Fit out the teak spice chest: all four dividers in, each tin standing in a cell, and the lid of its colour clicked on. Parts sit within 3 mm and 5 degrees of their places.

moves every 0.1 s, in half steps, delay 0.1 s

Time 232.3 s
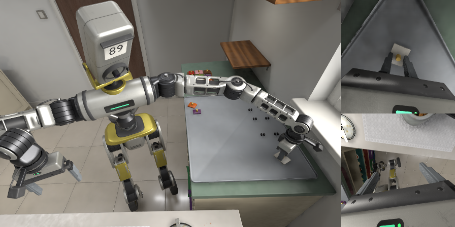C543 R402632312500600500406500467110e333588329 L619687362500600499417500444029e564615407

L500500500
hold
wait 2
L500468500
L499434503500498500500
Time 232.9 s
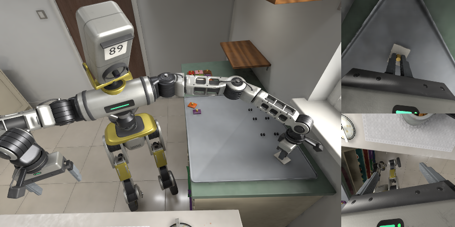C543 R402632312500600500406500467110e333588329 L619687362500600499417500444013e564615407

L489406518500492500500
L475400542500484500500
L458428572500472500500
L443466594501462502500
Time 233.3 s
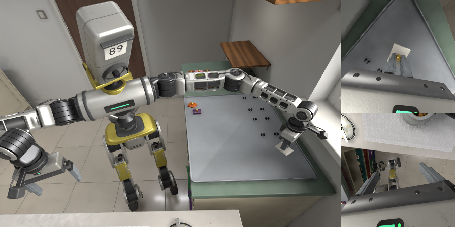C543 R402632312500600500406500467110e333588329 L616669366501600499420500440013e564609417

L445492588501464502500
L458500567501472502500e476518579
L477502537501484502500e485516540
L493500514
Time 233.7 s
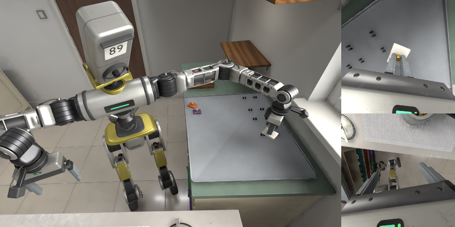C543 R402632312500600500406500467110e333588329 L606665384501600499437500422013e560611440

hold
hold
hold
hold
B498500503
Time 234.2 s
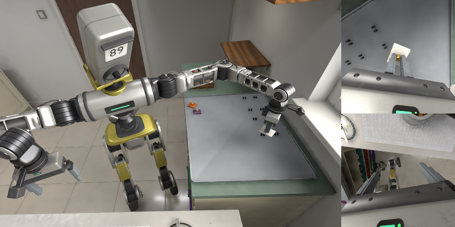C543 R402632312500600500406500467110e333589329 L605665385500600500439500421013e559612442

B490500513
B479499528
B468499543
R502498504 L499500507 B459498555
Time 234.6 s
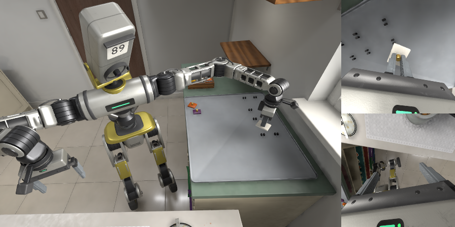C543 R405632316500600500408500462110e335589329 L604665400500600500444500417013e556612450

B451497564
B447497570
L499498503 B445497573
B447496572
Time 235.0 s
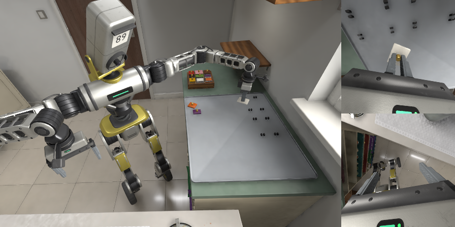C543 R415632332500600500417500445110e343589330 L593665453501600500461500408013e538612491

B450496567
B457497558
B465499547
L500500496 B476499533
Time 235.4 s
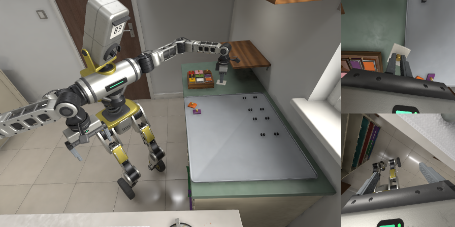C543 R421632348500600500429500430110e351589333 L572665501501600499479500402013e510612529

L502500495 B487500518
R498502496
L502500495
hold
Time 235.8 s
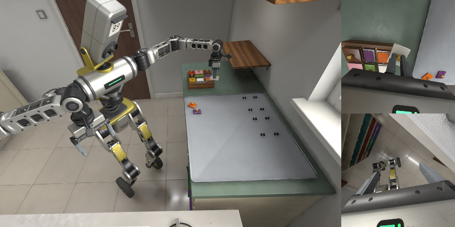C543 R422632352500600500432500427110e353589335 L566665512501600500483500401013e500612541

L500500500
hold
hold
hold
L478504514500492500500
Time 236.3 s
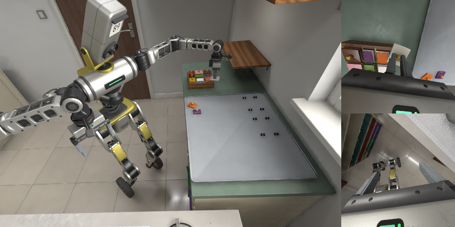C543 R422632352500600500432500427110e353589335 L567665511501600500483500401013e500612540

L453508528500482500500
L431510542500472500500
L424512545500470500500
L435512540498474501500
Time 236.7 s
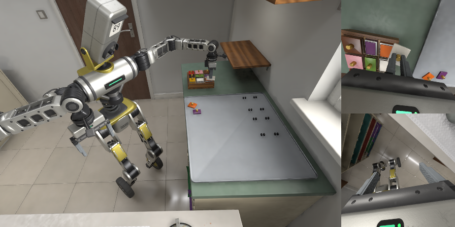C543 R422632352500600500432500427110e353589335 L560666515501600500492500400013e492614546

L450510531499480503500e452510524
L459510525501484502500e460510518
L463512521500486500500e463506515
L478508514500492500500e475504509
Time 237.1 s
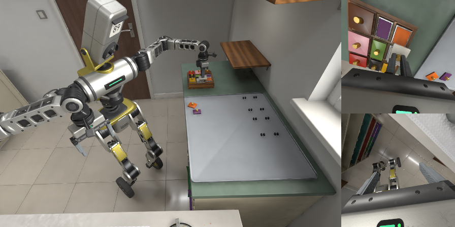C543 R422632352500600500432500427110e353590335 L546669524501600500512500401013e480616553

hold
L500502500
hold
hold
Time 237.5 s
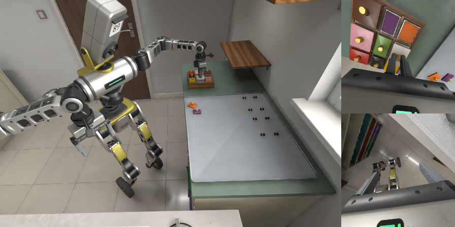C543 R422632352500600500432500427110e353589335 L543670526501600500515500401013e477616554

hold
hold
L501500497
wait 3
L498510501
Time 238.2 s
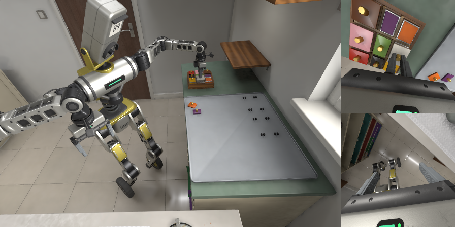C543 R422632352500600500432500427110e353589335 L543670525501600500515500401013e477616554

L498518501
L498518501
L500516500
L500516500
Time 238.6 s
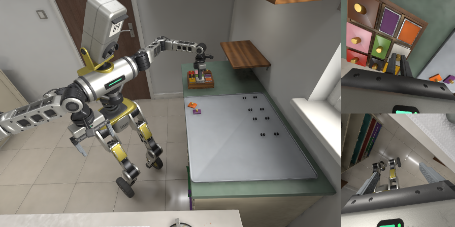C543 R422632352500600500432500427110e353589335 L543673525501600500515500401013e477616554

L501518502
L501522502
L501526502
hold
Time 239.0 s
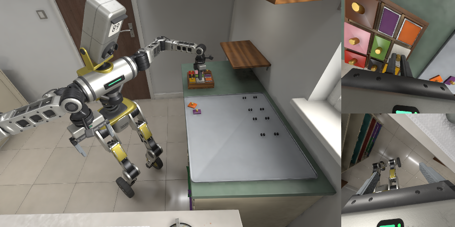C543 R422632352500600500432500427110e353589335 L543675525501600500515500401013e477616554

hold
hold
L499512503
L499504503499500503515
L499502503499500503509
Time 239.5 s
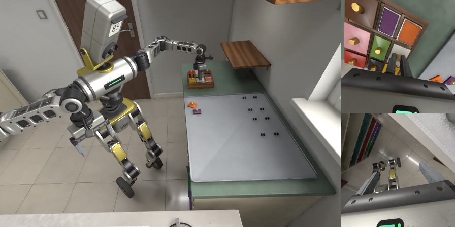C543 R422633352500600500432500427110e353589335 L543675525501600500515500401013e477616554

L500500500500500500500
hold
L499496498
L500474500
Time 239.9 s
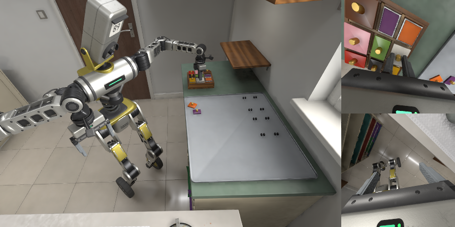C543 R422632352500600500432500427110e353589335 L543675525501600500515500401022e477616554

L500452496e502502499
L496458482e505504498
L493478461500498500503
L489496437
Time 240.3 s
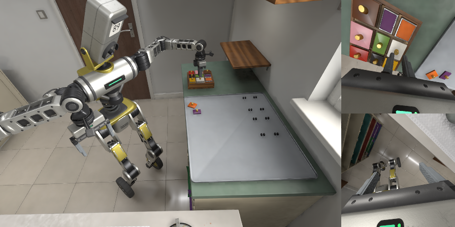C543 R422632352500600500432500427110e353589335 L543667523501600500515500401022e477616554

L483504413501500502506
L478508394
L476510379500498500500
L475512371
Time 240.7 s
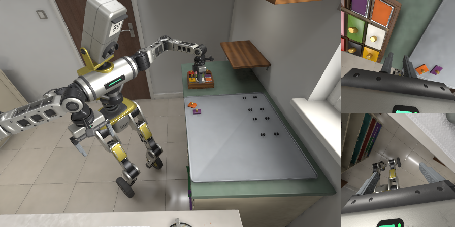C543 R422632352500600500432500427110e353589335 L539668503500600500516500401028e483614551

L475512371498498501503
L476512373
L475510377
L479508395
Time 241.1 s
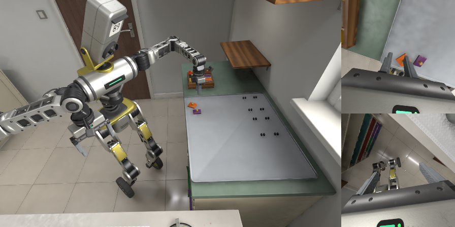C543 R422632352500600500432500427110e353589335 L534670479500600500517500401031e499612541

L484506415500498500500
L487510431
L488516440
Re500500500 L492528453498500501500e527496462
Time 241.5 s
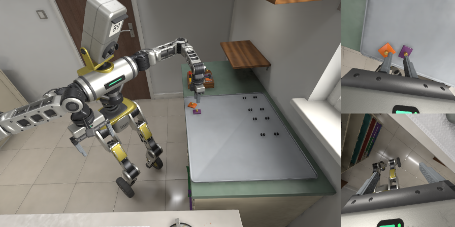C543 R422632352500600500432500427110e353589335 L531672459500600501518501402031e511611528

L494538468
L497528484
hold
hold
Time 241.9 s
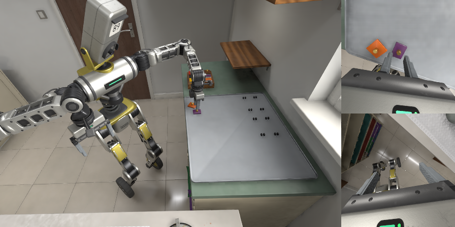C543 R422632352500600500432500427110e353589335 L529678452500600500518500402031e516611522

hold
L502518499500502500500
L504536498500504500500
L502542499
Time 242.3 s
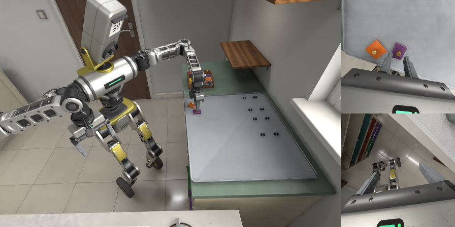C543 R422632352500600500432500427110e353589335 L529681452500600500517500401031e516612522

L500534500
L500520500
hold
hold
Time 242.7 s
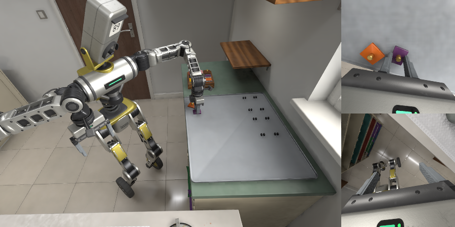C543 R422632352500600500432500427110e353589335 L529687452500600500516500401031e517613520

L500498500499500498469
hold
L500500500500500500500
hold
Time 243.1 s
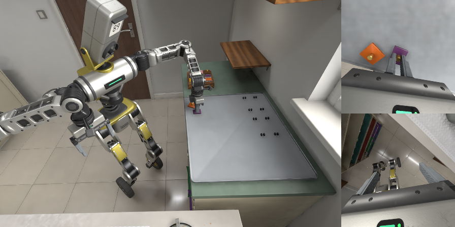C543 R422632352500600500432500427110e353589335 L529687452501600500516500401013e516613521

hold
hold
L500472500
L501440502
L507410510
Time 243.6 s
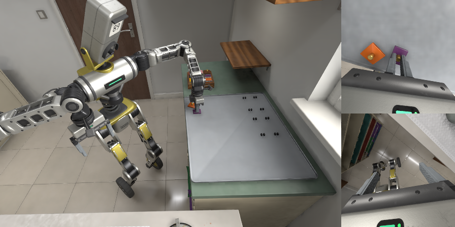C543 R422632352500600500432500427110e353589335 L529686452500600500516500401013e516613521

L514400522
L523424536
L528460549
L534486557
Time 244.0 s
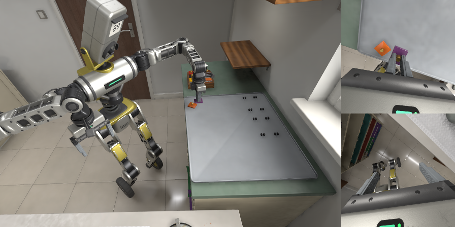C543 R422632352500600500432500427110e353589335 L532666456501600500516500401013e513610526

L540498563
L548502582
L555500602
L556500615500502500500
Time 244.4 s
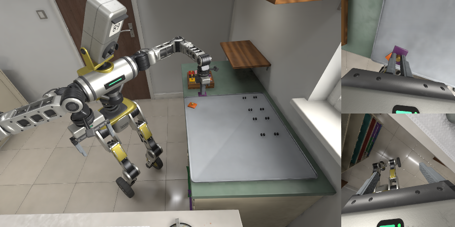C543 R422632352500600500432500427110e353589335 L541665470500600500516500401013e506611534

Re500500500 L553500618e456514539
L549500623
L544500623
L535502627
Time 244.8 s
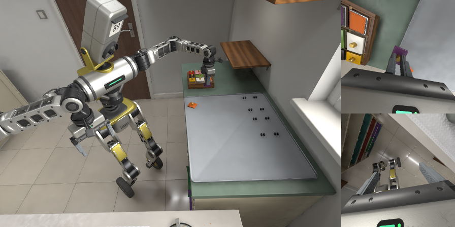C543 R422632352500600500432500427110e353589335 L551664492500600499515499401013e497613543

L529500623502502499500
L520500607
L513500588
L509502573
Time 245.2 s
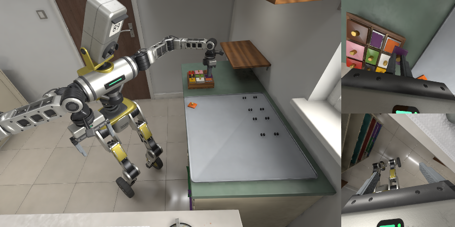C543 R422632352500600500432500427110e353589335 L558665521500600499515499401013e491614547

L506506561
L504520549e491506504
L503532536e496510502
L501524522
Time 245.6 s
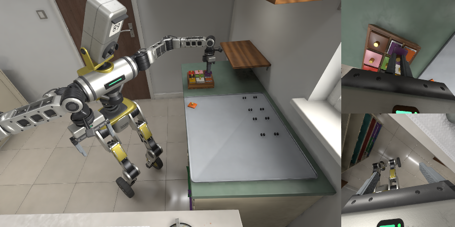C543 R422632352500600500432500427110e353589335 L559667535500600500514500401013e489614548

hold
hold
hold
hold
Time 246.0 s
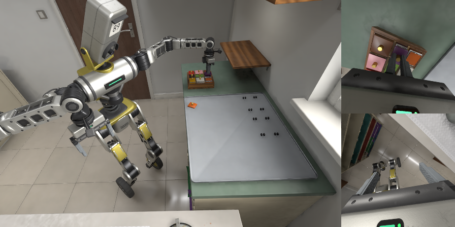C543 R422632352500600500432500427110e353589335 L559670538500600500514500401013e488615549

hold
L501510497500502500500
L501518497
L501520497
L500516500
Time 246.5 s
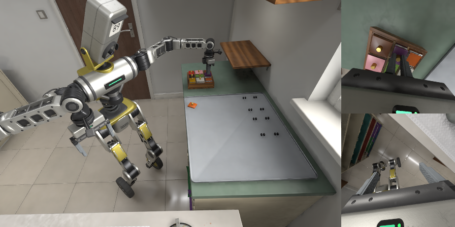C543 R422632352500600500432500427110e353589335 L560672537500600500514500401013e488615548

L500518500
L500520500
L500522500
L501526502
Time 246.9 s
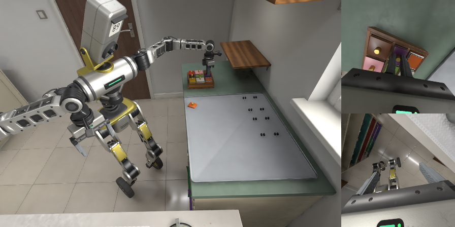C543 R422632352500600500432500427110e353589335 L560674537501600500514500401013e488615548

L501526502
hold
hold
L500512500
L498502501501500502514
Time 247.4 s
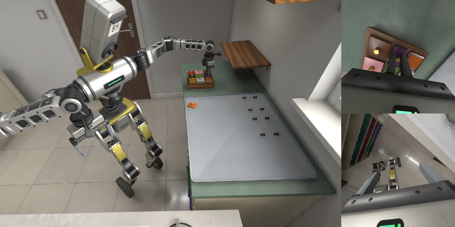C543 R422633352500600500432500427110e353589335 L560675537501600500514500401013e489615548

L498500501501500502509
hold
L499502503500500500500
L501496502
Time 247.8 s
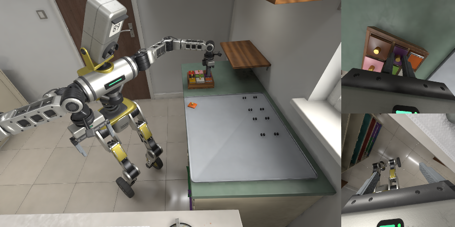C543 R422632352500600500432500427110e353589335 L559674537500600500514500401022e488615548

L500472500
L500450496
L492458482500502500500
L481480463500504500503
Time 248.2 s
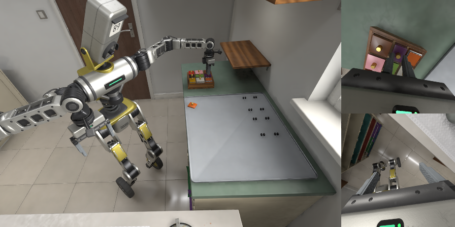C543 R422632352500600500432500427110e353589335 L559669537500600500514500401022e488615549

L468496440500504500500
L457504419500504500503e485510507
L446508399500506500500
L440510387498508501500
